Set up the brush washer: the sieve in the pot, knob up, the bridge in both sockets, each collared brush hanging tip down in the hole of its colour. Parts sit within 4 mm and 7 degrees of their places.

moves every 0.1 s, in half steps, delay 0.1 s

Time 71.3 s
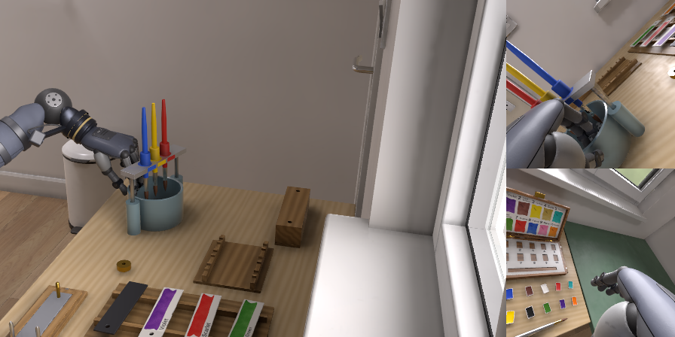C525 R399599368500600500558500419096t515488623i521606624m504606625r487607622l472604602e327542332 L444647533535594498411534530008t516466624i524441626m506445625r490457556l478459551e357637491

Lt499501500i500497499m500495500r500501503l501502505
Lm500496500r500502506l500501504
Lr500501504
Li499500500l500500502
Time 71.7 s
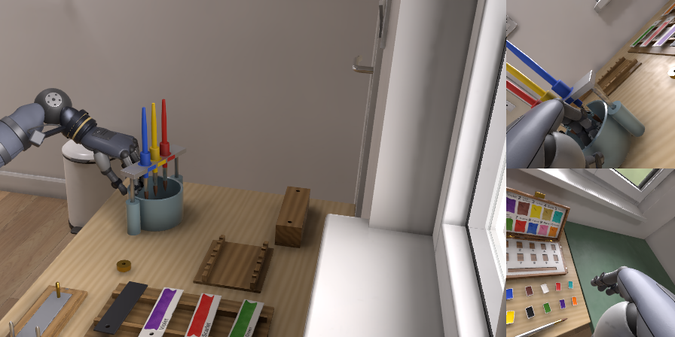C525 R399599368500600500558500419096t515488623i521606624m504606625r487607622l472604602e327542332 L444647533535594498411534530015t515468624i524438625m506439625r490459561l478460556e357637491

Lr500500502
Lr500500502l501500502
L500500503r500500502e509502494
L500500506499496499500r500500502l500500502e516506490
L497498508496492496500l500500501e516510485
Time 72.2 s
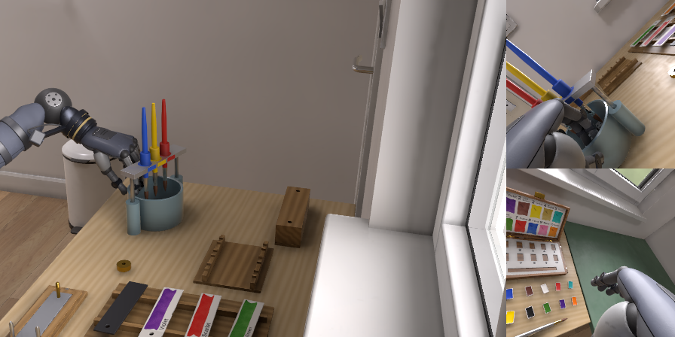C525 R399599368500600500558500419096t515488623i521606624m504606625r487607622l472604602e327542332 L444647534535594498411534530015t515468624i523438625m506438625r490459565l479460558e357637491

L494496511493492493500e517510483
L496490513493492490500l501501501e520508483
L497484511494494489500e521508485
L496480510496498490500e527508490
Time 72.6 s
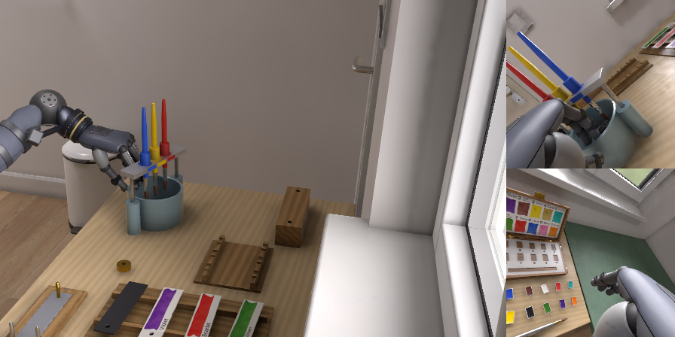C525 R399599368500600500558500419096t515488623i521606624m504606625r487607622l472604602e327542332 L444646536541591496411541523015t515468624i523438625m506438625r490459566l479461560e361639488

L491476514497500491500e533508496
L484472524e528504509
L474468534500500497500t500505500i500495500m500495500e513496527
L466462545t500514500i500487500m500486500e495486544
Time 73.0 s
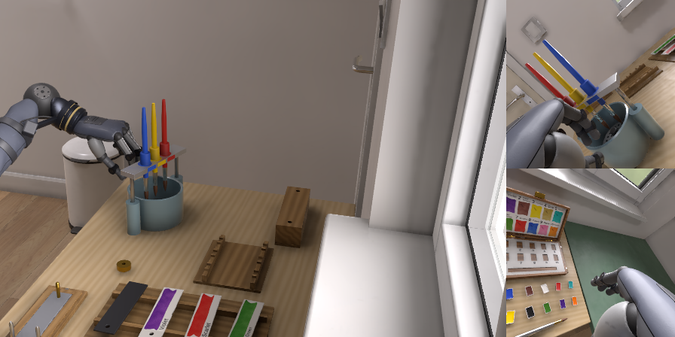C525 R399599368500600500558500419096t515488623i521606624m504606625r487607622l472604602e327542332 L441640540545589494414546522016t515468624i523438625m506438625r490459566l479461560e367640487

L463456551t500521500i500480500m500481500e488480554
L460454554t500517500i500484500m500483500e486476556
L462454552e486476554
L469462542
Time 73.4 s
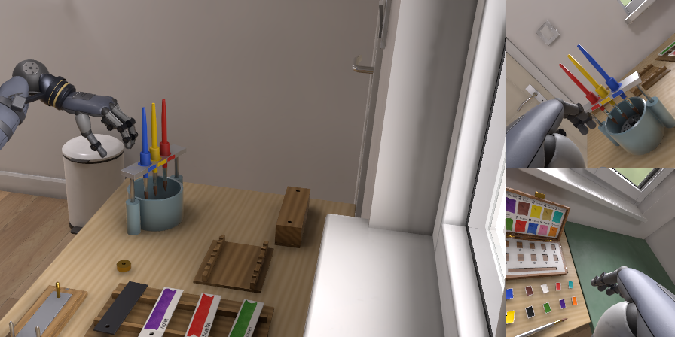C525 R399599368500600500558500419096t515488623i521606624m504606625r487607622l472604602e327542332 L433631551546589494414546522056t515489624i523417625m506417625r490459566l479461560e366636497

L476472532
L486484517
hold
L500500500
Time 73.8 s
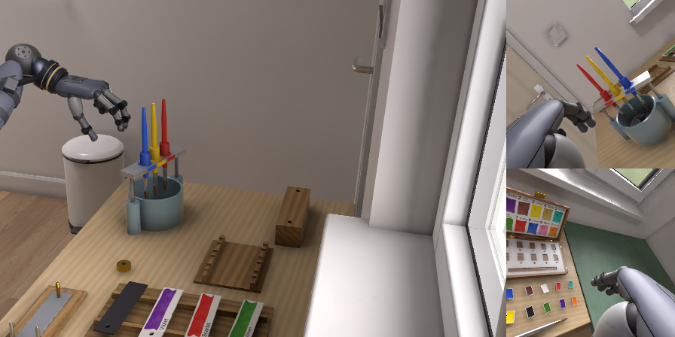C525 R399599368500600500558500419096t515488623i521606624m504606625r487607622l472604602e327542332 L429626557546589494414546522060t515491624i523416625m506415625r490459566l479461560e363633505

hold
hold
hold
hold
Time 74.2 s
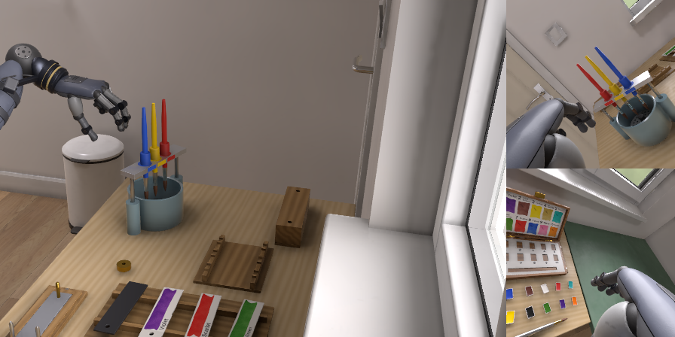C525 R399599368500600500558500419096t515488623i521606624m504606625r487607622l472604602e327542332 L429626557546589495414546522060t515491624i523416625m506415625r490459566l479461560e363633505

hold
hold
hold
hold
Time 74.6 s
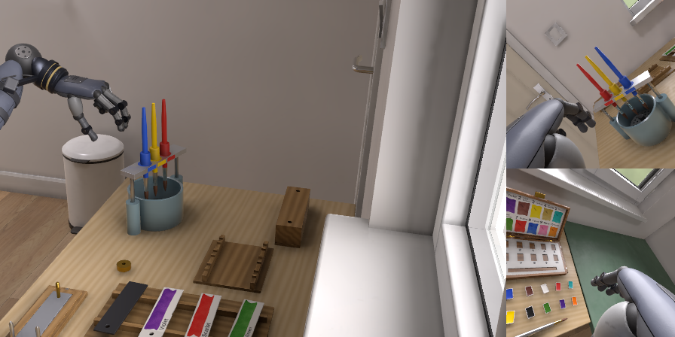C525 R399599368500600500558500419096t515488623i521606624m504606625r487607622l472604602e327542332 L429626557546589495414546522060t515491624i523416625m506415625r490459566l479461560e363633505

done
